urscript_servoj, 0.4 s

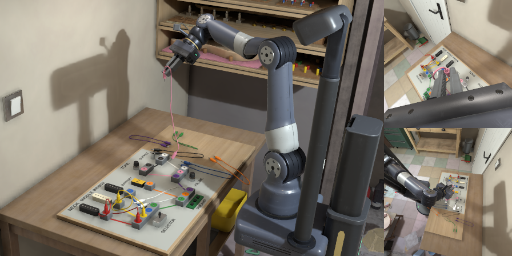R joints 25 19 64 48 91 -83, 532 -38 428, 37 65 -66, 87 -49 1, 11. Torso joints 508. Base. Camera -272 1505 1035, 37 -82 -43, -90 -43 5
servoj([0.4405, 0.3368, 1.1172, 0.8420, 1.5883, -1.4507])
rq_move(230)
set_torso([0.508])
set_base([0.000, 0.000, 0.0000])

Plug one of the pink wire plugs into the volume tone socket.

servoj([0.4254, 0.3630, 1.0927, 0.8751, 1.5926, -1.4302])
rq_move(255)
set_base([0.000, 0.000, -0.0004])
